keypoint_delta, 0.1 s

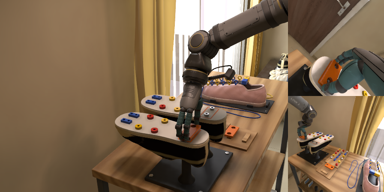R 94 438 733, 1 100 0, -53 0 -85, 60, tips 12 4 104, 17 76 105, 3 77 105. Base. Camera 612, -2 42 91, 100 6 0

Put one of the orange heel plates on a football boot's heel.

R498500502491501487507501512t502532494i500478499m500487499 B500500500
